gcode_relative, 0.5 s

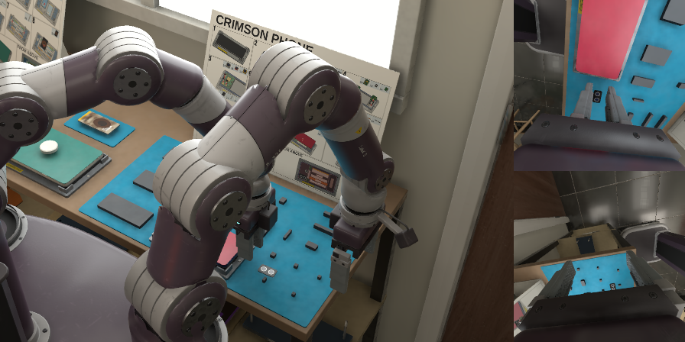R 396 -301 102, 1 0 -100, -100 1 -1, 94. L 378 -107 50, 0 0 -100, 100 2 0, 26. Base. Camera -397 -586 1066, 63 38 -67, 52 -85 1

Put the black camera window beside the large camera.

T1 G91 G1 X0.0 Y0.0 Z0.0 A0.0 B0.0 C0.0 S94.0
T2 G91 G1 X2.2 Y-29.4 Z-3.9 A0.1 B0.1 C1.5 S26.0
